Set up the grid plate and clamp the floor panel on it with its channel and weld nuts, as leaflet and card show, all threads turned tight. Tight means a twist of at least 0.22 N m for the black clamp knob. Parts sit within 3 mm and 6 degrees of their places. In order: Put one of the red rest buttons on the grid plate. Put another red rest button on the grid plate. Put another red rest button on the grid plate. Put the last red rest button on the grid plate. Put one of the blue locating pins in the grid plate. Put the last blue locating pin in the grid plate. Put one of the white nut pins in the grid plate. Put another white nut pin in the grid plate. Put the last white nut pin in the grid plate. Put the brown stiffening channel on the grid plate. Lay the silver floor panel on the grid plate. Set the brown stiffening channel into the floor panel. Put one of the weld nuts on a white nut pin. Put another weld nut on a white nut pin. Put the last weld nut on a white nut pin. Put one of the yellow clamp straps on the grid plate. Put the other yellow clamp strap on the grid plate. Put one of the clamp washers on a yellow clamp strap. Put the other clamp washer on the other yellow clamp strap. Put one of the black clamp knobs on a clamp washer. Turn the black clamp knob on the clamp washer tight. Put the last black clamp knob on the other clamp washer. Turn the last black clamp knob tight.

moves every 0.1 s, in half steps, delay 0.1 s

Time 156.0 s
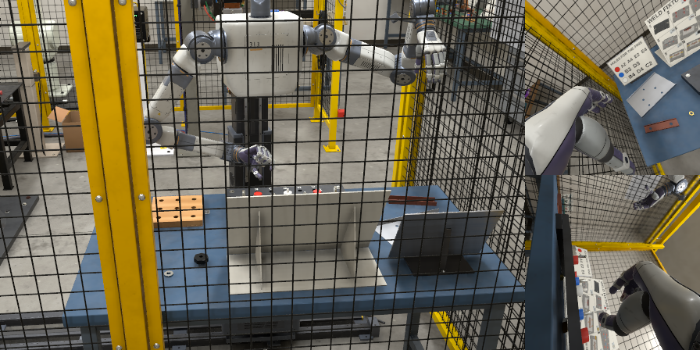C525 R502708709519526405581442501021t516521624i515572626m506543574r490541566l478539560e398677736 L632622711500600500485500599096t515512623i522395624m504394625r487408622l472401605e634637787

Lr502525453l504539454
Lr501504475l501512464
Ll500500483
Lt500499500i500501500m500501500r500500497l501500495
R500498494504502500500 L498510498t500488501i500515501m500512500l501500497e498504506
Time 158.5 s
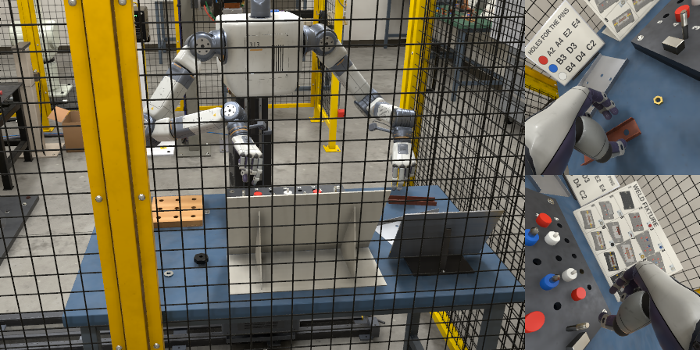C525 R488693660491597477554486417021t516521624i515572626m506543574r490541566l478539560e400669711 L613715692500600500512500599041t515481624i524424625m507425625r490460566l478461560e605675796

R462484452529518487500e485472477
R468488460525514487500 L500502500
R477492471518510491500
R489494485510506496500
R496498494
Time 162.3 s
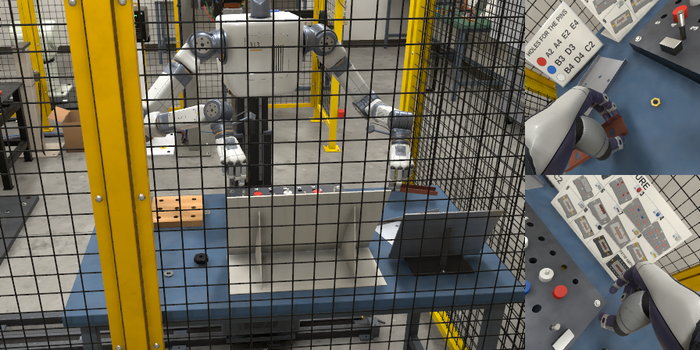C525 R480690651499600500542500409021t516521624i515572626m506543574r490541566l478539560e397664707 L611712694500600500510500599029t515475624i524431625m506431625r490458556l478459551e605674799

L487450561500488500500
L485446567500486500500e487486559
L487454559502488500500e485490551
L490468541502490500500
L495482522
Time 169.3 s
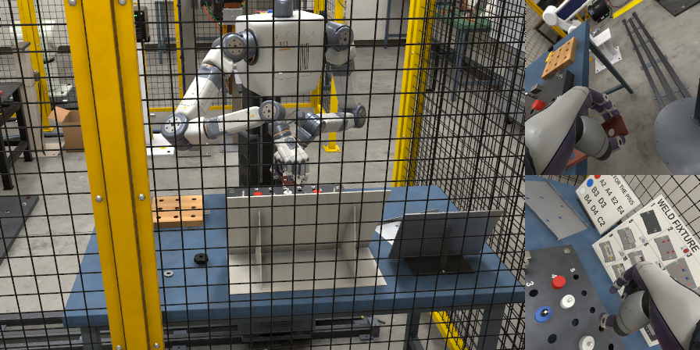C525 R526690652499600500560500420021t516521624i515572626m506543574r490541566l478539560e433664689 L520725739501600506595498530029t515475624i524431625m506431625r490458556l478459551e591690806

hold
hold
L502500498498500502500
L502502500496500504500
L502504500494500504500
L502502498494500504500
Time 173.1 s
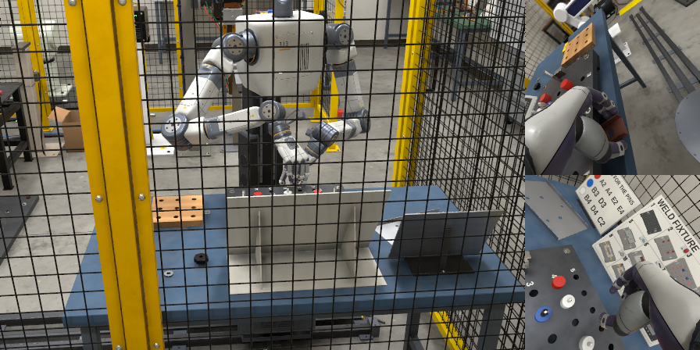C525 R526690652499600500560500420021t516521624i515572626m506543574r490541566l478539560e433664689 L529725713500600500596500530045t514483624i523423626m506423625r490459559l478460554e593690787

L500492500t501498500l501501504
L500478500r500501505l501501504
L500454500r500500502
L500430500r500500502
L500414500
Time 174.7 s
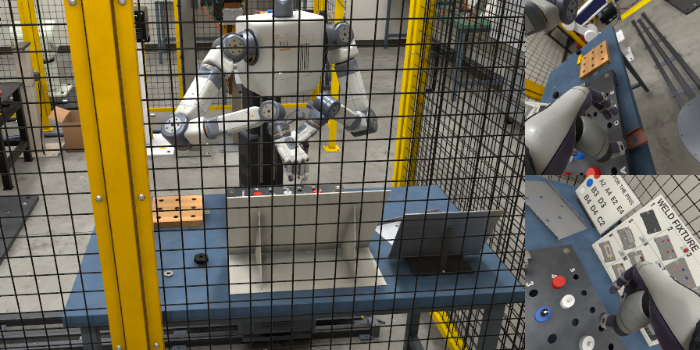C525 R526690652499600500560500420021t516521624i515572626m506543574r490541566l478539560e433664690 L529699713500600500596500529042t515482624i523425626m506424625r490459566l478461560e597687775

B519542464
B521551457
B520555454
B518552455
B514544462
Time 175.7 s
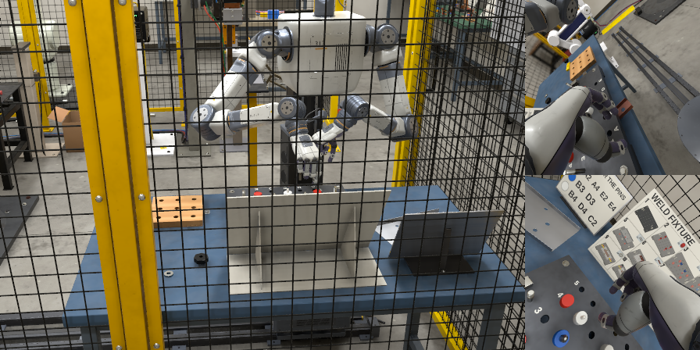C525 R536690655499600500542500409021t516521624i515572626m506543574r490541566l478539560e453664711 L552699715500600500600500509042t515482624i523425626m506424625r490459566l478461560e632687760

hold
hold
hold
hold
hold
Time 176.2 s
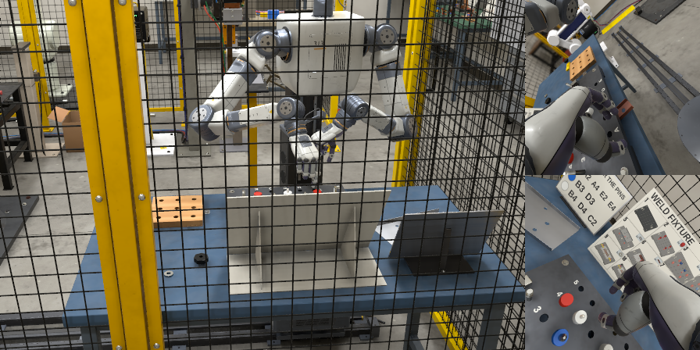C525 R536690655499600500542500409021t516521624i515572626m506543574r490541566l478539560e453664711 L551699715500600500600500509042t515482624i523425626m506424625r490459566l478461560e631687761

hold
hold
Li500499500
Lt499505501i499494501m499507497
Lt500515501i497483501m499521484
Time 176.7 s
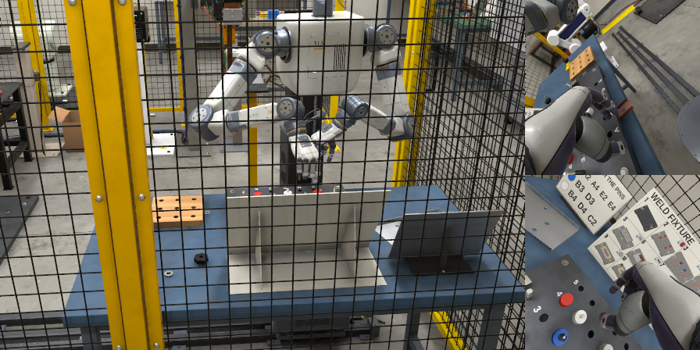C525 R536690655499600500542500409021t516521624i515572626m506543574r490541566l478539560e453664711 L551699715500600500600500509043t515482625i523423626m506426625r490459566l478461560e631687761

Lt500524500i495476500m499531464
Lt500525498i494477497m500524457
Li494486497m501511470
Lt500508498m501501484
Lm501500493
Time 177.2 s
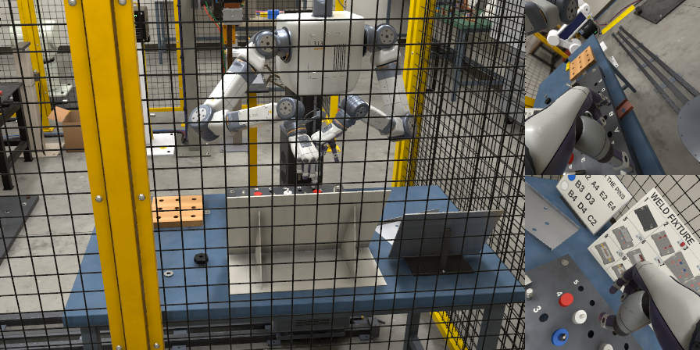C525 R536690655499600500542500409021t516521624i515572626m506543574r490541566l478539560e453664711 L551699715500600500600500509070t515511623i515396624m506457578r490459566l478461560e631687761

Lm500500496
Ri500501500
Rt499495501i499507501
Rt499484502i499518501
Rt500473500i500527499
Rt500472498i500526497
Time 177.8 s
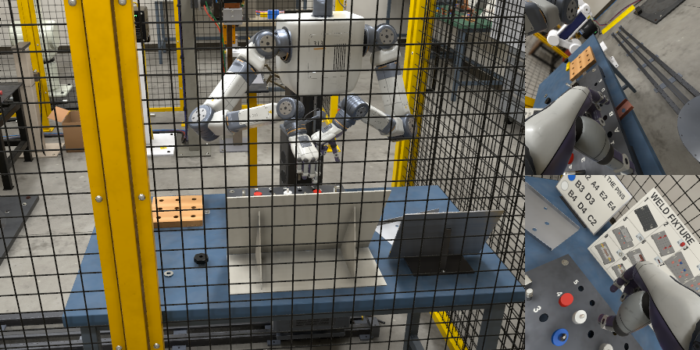C525 R536690655499600500542500409030t515516626i515579627m506543574r490541566l478539560e453664711 L551699715500600500600500509071t515512623i515395624m506457575r490459566l478461560e631687761

Ri501517497
hold
hold
hold
Rt500499500
Rt500502500i500499500 Lt500498501i500502501
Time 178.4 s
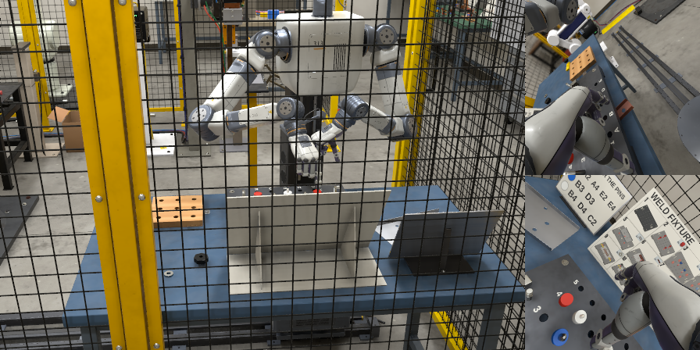C525 R536690655499600500542500409071t515488623i515605624m506543574r490541566l478539560e453664711 L551699715500600500600500509071t515512623i515395624m506457575r490459566l478461560e631687761

Rt500515501i499488501 L506500494500496500500t500485501i500517500
Rt500513501 L513502485502492500500t500484500
Rt501513501i500490500 L526506469504482500500t500487501i500513496
Rt500505499i500490490 L542510452506472502500i501512483
Rt500502497i501488485 L553514439506464502500i501511484
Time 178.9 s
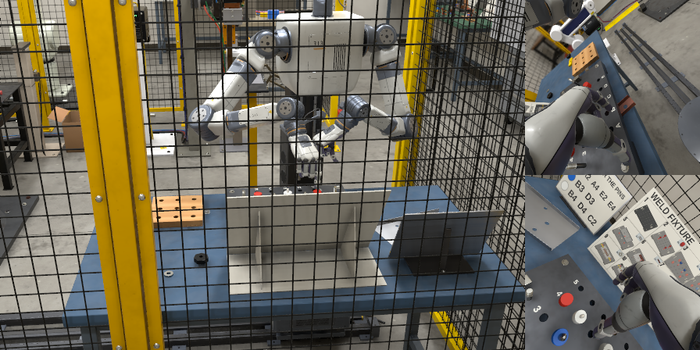C525 R536690655499600500542500409049t515503625i515591625m506543574r490541566l478539560e453664711 L555700710500600502598500518046t514495627i515413622m506457575r490459566l478461560e633686761

Rt500505494i501489484 L557516435506462502500t500502497i501510488
Rt501511486i502490490 L557514435506462502500t500497494i501510497
Rt501511484i502490496 L557514435506462502500t500492488i501512500
Rt500510487i501490499 L557516435506462504500t501489483i502512500e502500504
Rt500509494i501488500 L557516435504462504500t501490486i501506499
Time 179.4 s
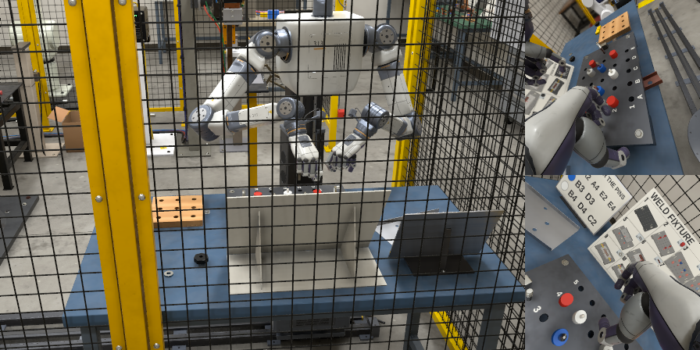C525 R536690655499600500542500409027t516515610i517572608m506543574r490541566l478539560e453664711 L569703694496600508587500549030t515489617i517432608m506457574r490459566l478461560e636685762

Rt501510498i500495500 L555514435504462504500t501491492i500505499
Rt502511500i501495500 L557514435504462504500t501491498i500502500
R510502499t501508500i500497500 L557514435504462504500t501488499
R524508501t500507500 L557516435504462504500t501490500i500501500
R548516504t499498499i500496499l500500499 L557514435504460506500t500499499i500503499
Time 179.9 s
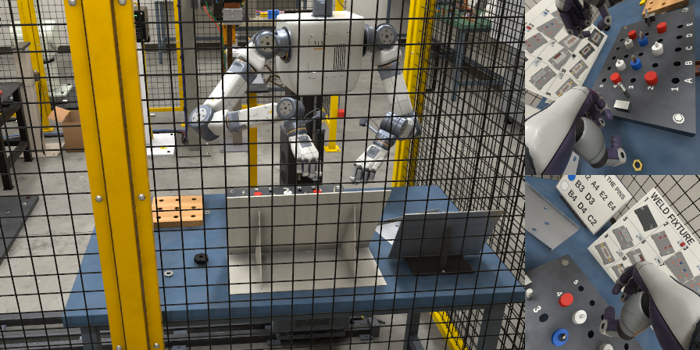C525 R536690655499600500542500409010t518528607i518563608m506543574r490541566l478539560e453664711 L582707679490599510568500573014t517476607i518437608m506457574r490459566l478461560e637685761

R574526504500502500500t500500499i500499500l501500500 L557514437502462506500t501496498i502509496m500500497r500500498l501499498
R594534505t500501500 L557514437502462506500t501499500i500501500m500499500r500501500l500499500
R602538505500502500500i500501500 L559516437502462506500t501497501i500498501m500500501r500500501
R602538505500502500500t501502499i501497498 L557516437502462506500t500499500i499497501r500500501l500500501e501492478
R602538507t500501500i500501500 L557516437502462506500t500498500i500498500e511486475
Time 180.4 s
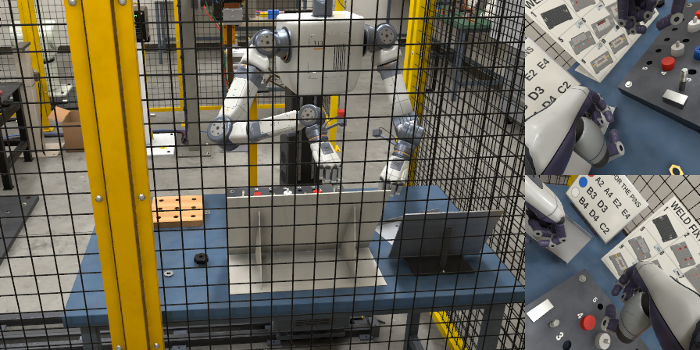C525 R558698656499600500541501409006t517531607i518561608m506543574r490541566l479539560e476675707 L598711661480598508536500593006t518469606i518440607m506457574r490460566l478461559e636683755

R602538507498502500500i500501500 L557514437500462506500i500499500e507486476
R602538507498502498500 L557514437500462506500e505486474
R600536505 L555514439500462506500e511482471
R600538507500502500500 L557514437498460506500e508482470
R602538507500504500500 L557514437498460506500e506480468
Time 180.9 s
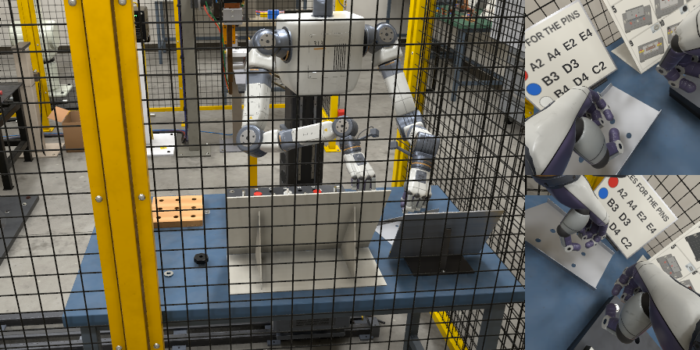C525 R581707657500600500540500408006t517532607i518562608m506543574r490541566l479539560e495679706 L611714646473596503507499600005t518468606i518439607m506457575r490460566l479461560e638680749

R602538505 L555516439498462506500e506478466
R600536505 L555514439498462506500e510472461
R596536505498502498500e584484502 L553514441498464504500e506472462
R578530506e566476491 L544512452498470504500e498478466
R556522503e543474482 L530510464498478502500
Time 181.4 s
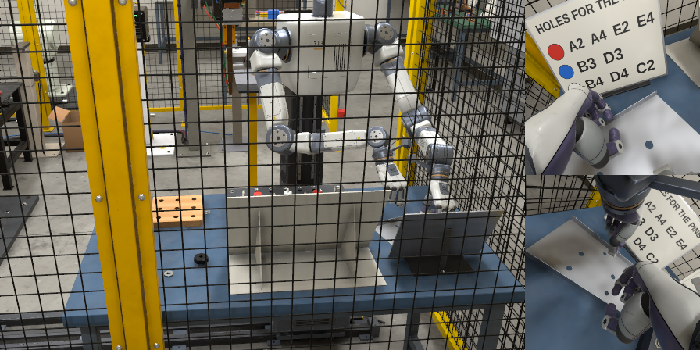C525 R610717659499600500537500407006t517532607i518562608m506544574r490541566l479539560e522676706 L627718628468594491471499596005t518468606i518439607m506457575r490460566l479461560e639672738

R528512501e521480483 L517506481498486502500
L506502492
hold
hold
R500502500 L500502500
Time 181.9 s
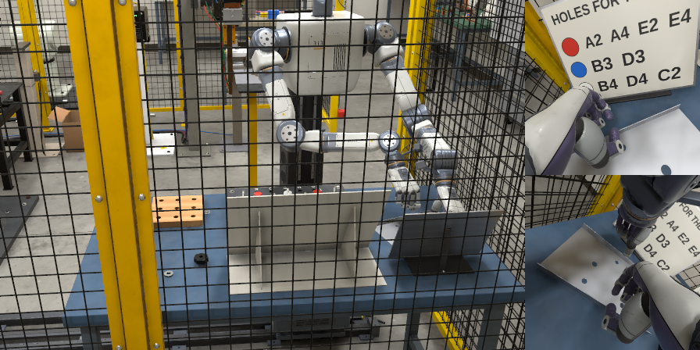C525 R615719660500600500537500407006t517532607i518562608m506544574r490541566l479539560e525673704 L630720624468594487463500593005t518468606i518439607m506457575r490460566l479461560e638671736

R500512498 L500512500
R500526498e498496494 L498526500
R498540500e497492486 L498538500
R498546498e499490486 L498546500
R500540498e501492490 L500540498
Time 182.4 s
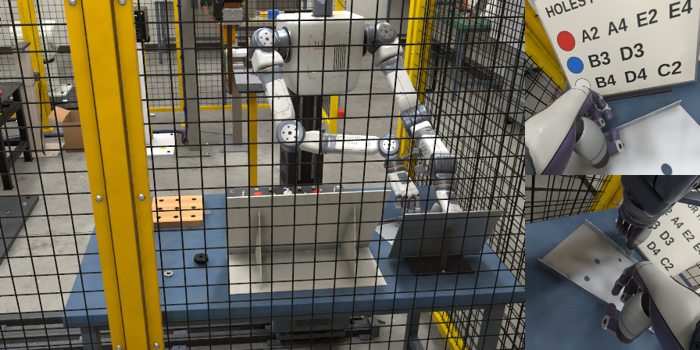C525 R615726659500600500537500407006t517532607i518562608m506544574r490541566l479539560e525672702 L629725624468594487463500593005t518468606i518439607m506457575r490460566l479461560e636671735

R500526500e502492492 L500528500
R500512502e502496496 L500514500
R500504500e500498498
hold
hold
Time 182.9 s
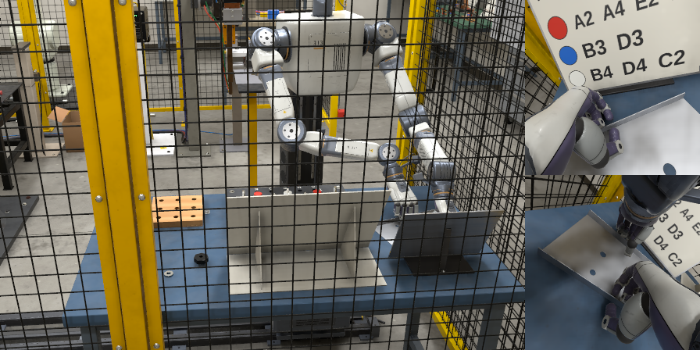C525 R615730659500600499537499407006t517532607i518562607m506544574r490541566l479539560e525671701 L629729624468594487463500593005t518468606i518439607m506457573r490460566l479461560e635671734

Rt500505500i500496501 Lt500495500i500504500
hold
Ri500496501 Li500505500
Ri500495501 Li501505500
hold
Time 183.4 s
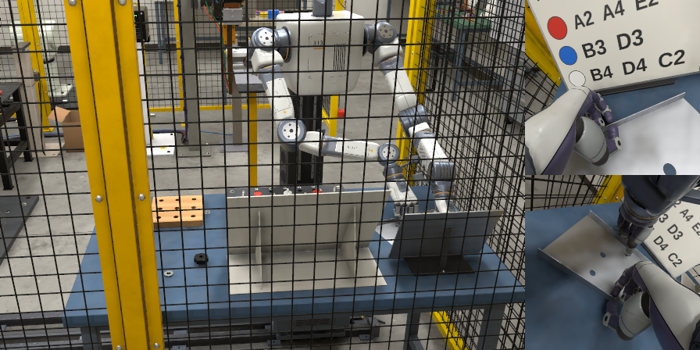C525 R615730659500600499537499407000t517537607i518557608m506543574r490541566l479539560e525671701 L629729624468594487463500593000t518463606i519444608m506457573r490460566l479461560e635671734

Rt500501500i500495500 Lt500499500i501505500
Rt500502500i500495500 Lt500498500i500504500
Lt500502500i500501500
Rt500504500i500500501 Lt500496497i500504497m500499500r500500499l500500499
Rt501504498i501497498 Lt501488492i502511492m500500497r500500497l500500497
Rt502512492i502489492m500500497r500500498l500500498 Lt503481487i504517486l501500497
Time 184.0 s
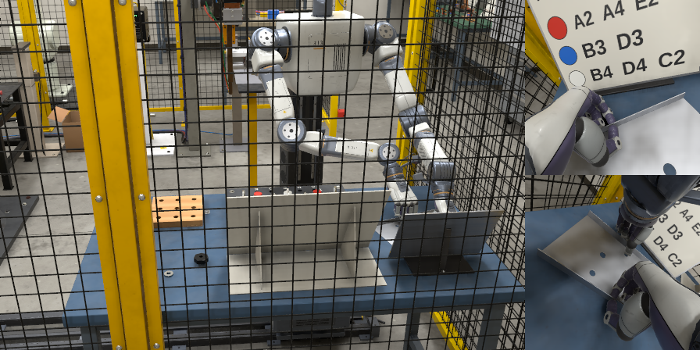C525 R615730659500600499537499407000t517539607i519552608m506543574r490541566l479539560e525671701 L629729624468594487463500593000t518463606i519448608m506457573r490460565l479461559e635671734

Rt503518486i504482487r500500497l500500497 Lt503482488m500500497r500500497
R500502500t503520485i504481485m500500497 L500504502t503481487i504519486m500500497r500500497l501499498
R502496502m500500497r500500497l501500497 L500498502t503481488m500500497l501499498
R500488502m500500497r500500497 L500492502m500500497r500500497l500500498
R500478500i504481485m500500497l501501498 L500482502t503480487m500500497l500500498
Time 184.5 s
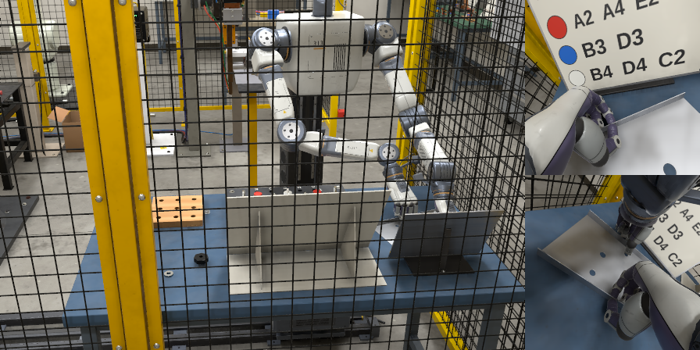C525 R615730659500600500537500407000t517540607i519552608m506544570r490540562l479539556e525671701 L629730624468594487463500593000t518461606i519449607m506456568r490460561l479460555e636671735

R500474498m500500497r500500497l500500498 L500474502t502484489i503515488m500500497r500499497l500500498
R500480500 L498478500t502484489m500500497l500499498
Rm500500497r500501497l500500498 Lt503482488i504517486r500499498l500499498
Lt503480486i504518484m500499498r500499498
Ll500499499
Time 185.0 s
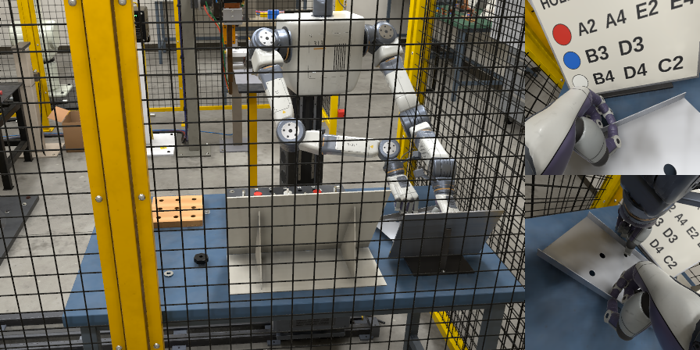C525 R615726659500600500537500407000t517540607i519552608m506544566r490541558l479540553e524671700 L629726624468594487463500593000t518461606i519449608m506456564r490459557l478459552e636671735

R500496500m500501498r500501498l500501499 L500496502r500499499l500499499
R500486500 L500484502r499499499
R500470500 L500468502
R500446500r499501499l500501499 L500444500500500498500
R500426500500500498500 L500426502
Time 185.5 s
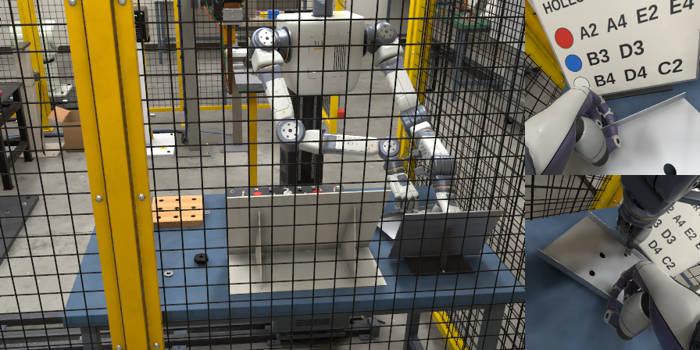C525 R615722659500600500537500407000t517540607i519552608m506545563r490542556l478541552e524670699 L629722624468594487463500593000t518461606i519449608m506455563r490458556l478458551e638671736

R500416500 L500412502498500498500
R500418500498500498500e497480476 L500412502
R500434500e499480478 L500432500500502498500
R500456500 L500456500
R500478500 L498478500
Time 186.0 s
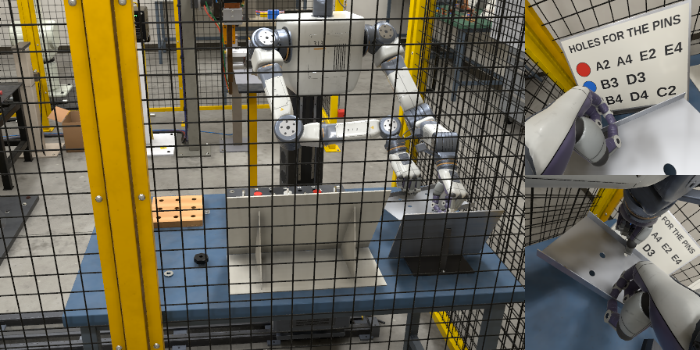C525 R615705659502600498537498407000t517540607i519552608m506545563r490543556l478541551e523666695 L630704624470594486463502593000t518461606i519449608m506455563r490458556l478458551e641670736

hold
R500496500
hold
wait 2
R498494500 L500494502
R498480500e500482500 L500482502e504482502
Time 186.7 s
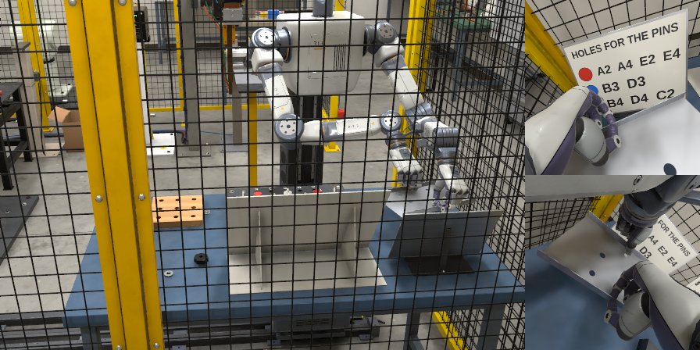C525 R615703659501600499537498407000t517540607i519552608m506545563r490543556l478541551e523665694 L629702624470594487463501593000t518461606i519449608m506455563r490458556l478458551e641669735

R500462500e500464500 L500462502e504464502
R500448502e502452498 L500446502e502454500
R500446502e502454498 L498444504e502456500
R500450500e500456498 L498450502e502456500
R500452500e500456500 L500454500500500500500e502456500
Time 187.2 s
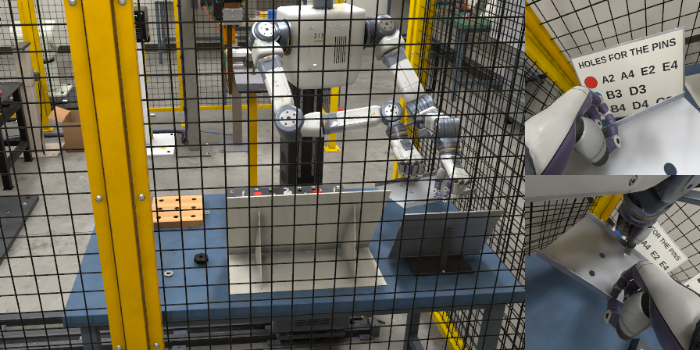C525 R615692659501600499537498407000t517540607i519552608m506545563r490543556l478541551e523655694 L629691624470594486463502593000t518461606i519449608m506455563r490458556l478458551e642659735

R500456500e500456500 L500458500e500458500
R500462500e500458502 L500460502e500458502
R500476502e498466502 L500474502e498466502
hold
hold
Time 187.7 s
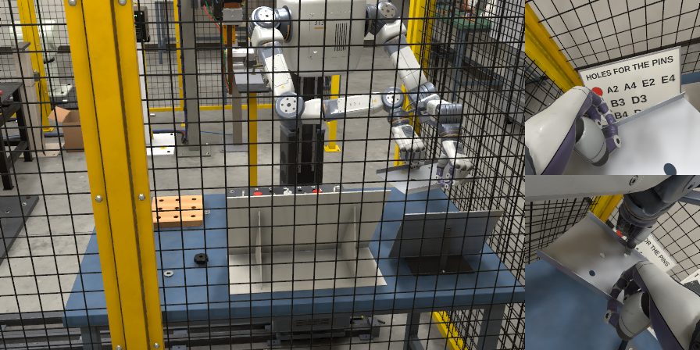C525 R615683659501600498537498407000t517540607i519552608m506545563r490543556l478541551e523646694 L630683624470594486463502593000t518461606i519449608m506455563r490458556l478458551e642650736

hold
hold
hold
B499498501
B498493503
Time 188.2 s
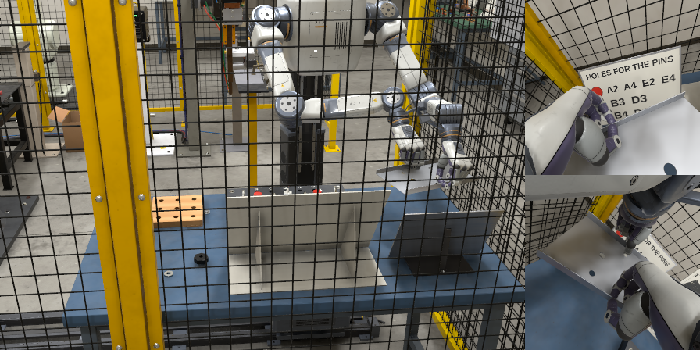C525 R615684659501600499537498407000t517540607i519552608m506545563r490543556l478541551e523646694 L630683624470594486463502593000t518461606i519449608m506455563r490458556l478458551e641650736

L498496502 B497485507
B495476511
B493468515
B491461519
B489455522
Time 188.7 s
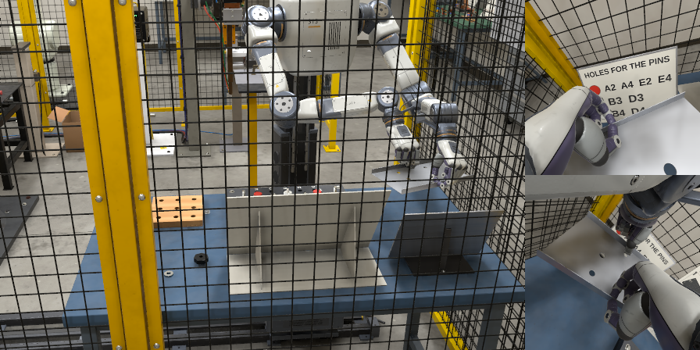C525 R609684661501600499540498408000t517540607i519552608m506545563r490543556l478541551e514646692 L624683626470594485460501592000t518461606i519449608m506455563r490458556l478458551e630650739

B486448525
B484442527
B482438530
B479435531
B476432533
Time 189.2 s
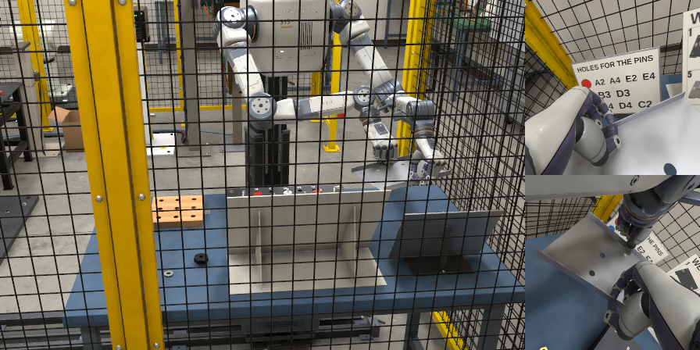C525 R593684665501600499548498412000t517540607i519552608m506545563r490543556l478541551e497646688 L612683632471594483452502588000t518461606i519449608m506455563r490458556l478458551e610650744

B474431533
B472431535
B471432534
B470434534
B469436533
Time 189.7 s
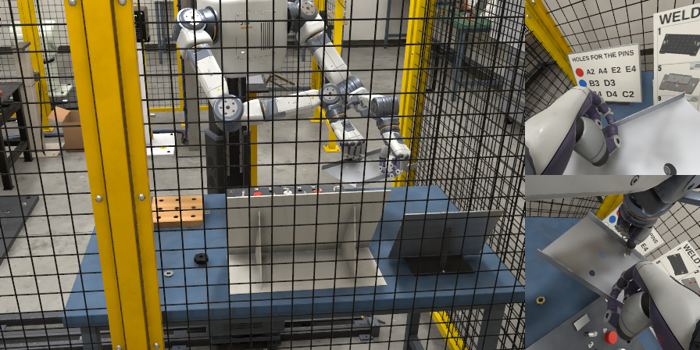C525 R566683674502600499559498419000t517540607i519552608m506545563r490543556l478541551e466646684 L589683643474594479441502581000t518461606i519449608m506455563r490458556l478458551e569650755

B468439532
B469444529
B470448527
B473454525
B475460522
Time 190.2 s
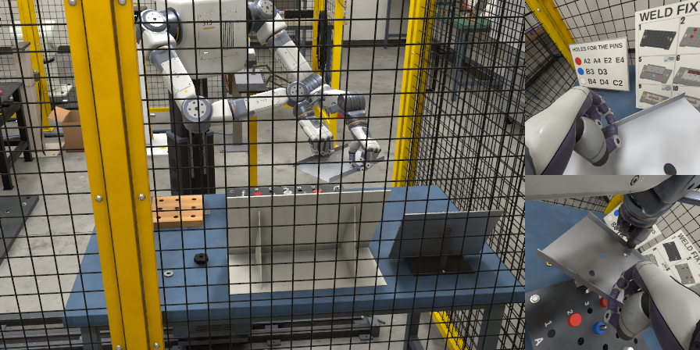C525 R543683682502600499567498426000t517540607i519552608m506545563r490543556l478541551e443646681 L569683654477594476433502574000t518461606i519449608m506455563r490458556l478458551e539650763

B478467518
B482473515
B486480512
B490487508
hold
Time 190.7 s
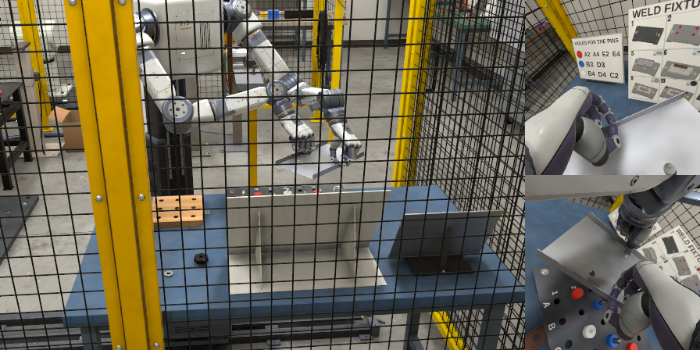C525 R531683687502600499572498430000t517540607i519552608m506545563r490543556l478541551e433646681 L558683660478594475428502570000t518461606i519449608m506455563r490458556l478458551e524650767

hold
hold
hold
hold
hold
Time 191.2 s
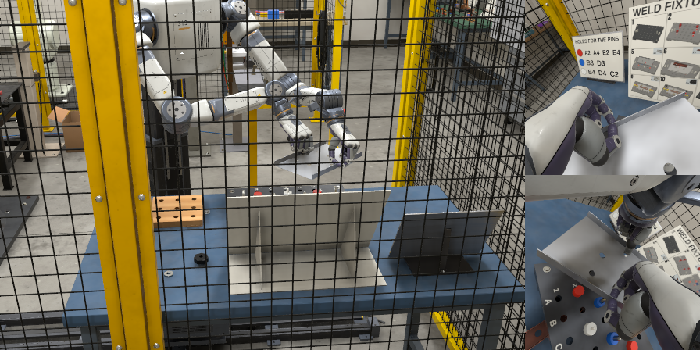C525 R531684687502600499572498430000t517540607i519552608m506545563r490543556l478541551e433646681 L559683660478594475428501570000t518461606i519449608m506455563r490458556l478458551e524650767

hold
hold
hold
hold
hold
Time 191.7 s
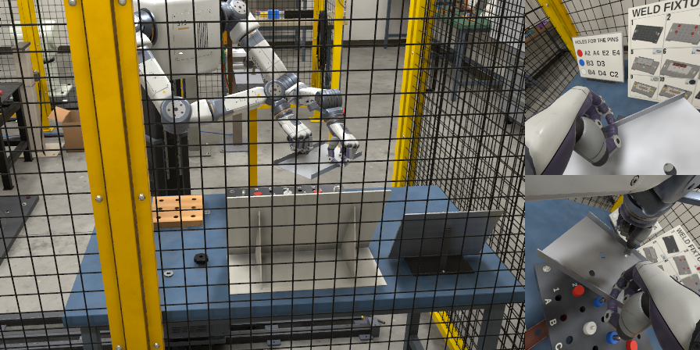C525 R531684687502600499572498430000t517540607i519552608m506545563r490543556l478541551e432646681 L558683660478594475428502570000t518461606i519449608m506455563r490458556l478458551e524650767

R498510500 L498510502
R498528500 L498526502
R498550502 L498550502t503481487i504519483r500499500
R496562504500498500500 L498562506500498500500
R489566515500492500500 L493566522500492500500
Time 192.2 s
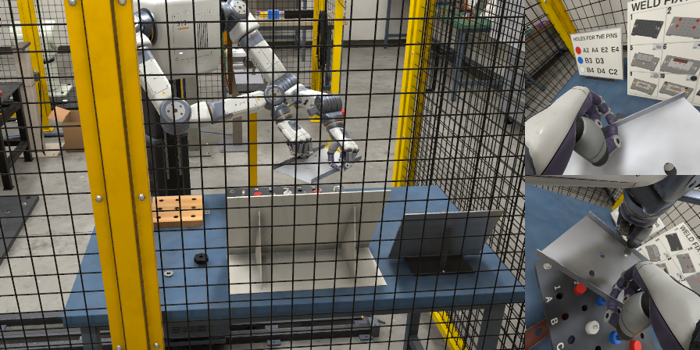C525 R531689687502600499572498430000t517540607i519552608m506545563r490543556l478541551e432648682 L558688660478594475428502570000t518461606i519449608m506455563r490457556l478458551e522651767

R477556527500486500500 L490556541500486500500
R468538538500482500500 L483538557500482500500
R464522544500480498500e465514490 L481520567500480498500
R462510546500478498500 L480508571500478498500
R460504546500476500500 L478504573500476500500
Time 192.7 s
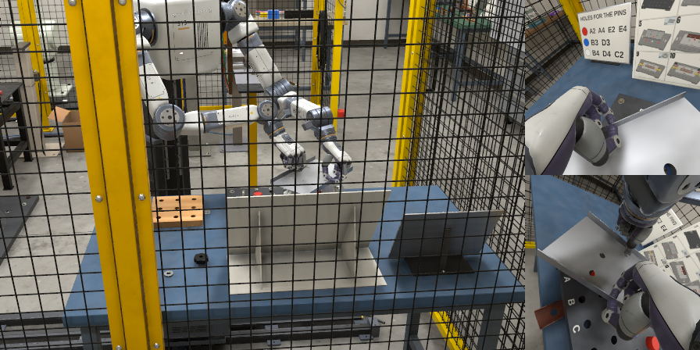C525 R524702695502600499581498441000t517540607i519552608m506545563r490543556l478541551e423654682 L555701673482594472419502559000t518461606i520449608m506455563r490457556l478458551e515662781

R458500550500474502500 L474500581500474502500
R455498556502470500500 L471500592500470502500
R451498561502468500500 L467500600502468500500
R451498561500468500500e469502484 L465498600502470500500
R453498560500468500500e475498485 L465498600502470500500e446518577
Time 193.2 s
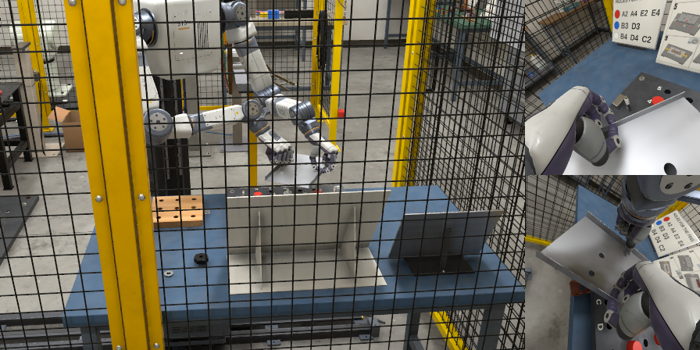C525 R513703709502600500593498463000t517540607i519552608m506545563r490543556l478541551e413656679 L548702695490594468407502536000t518461606i520449608m506455563r490457556l478458551e502670800

R457498558500468502500 L465500600500468500500e442512575
R457498560502468502500 L463500600500468500500e436508571
R457498560502468500500 L461500600500468502500e429504568
R457498558500468500500 L459500600502468502500e427498566
R459498560500468500500 L457500600502468500500e425492566
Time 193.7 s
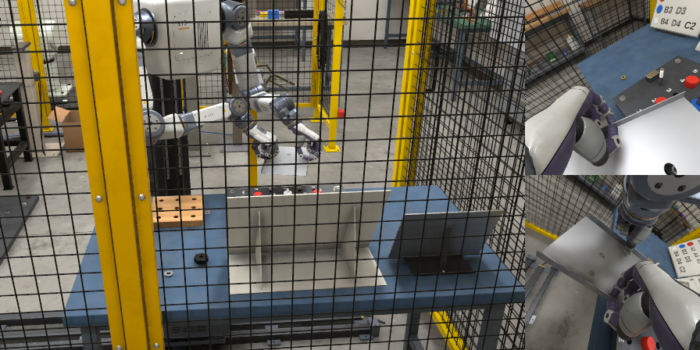C525 R502702724503600501600498491000t517540607i519552608m506545563r490543556l478541551e408656677 L540702721499594466400502509000t518461606i520449608m506455563r490457556l478458551e485671819

R461500558500468500500 L457500600502468500500e423488566
R463500558500468500500 L457500600500468500500e421482564
R465498556500468502500 L457500596500470502500
R469498554502470502500 L460502588502472502500e441472557
R474502543502476500500 L466504572502478500500e460472550
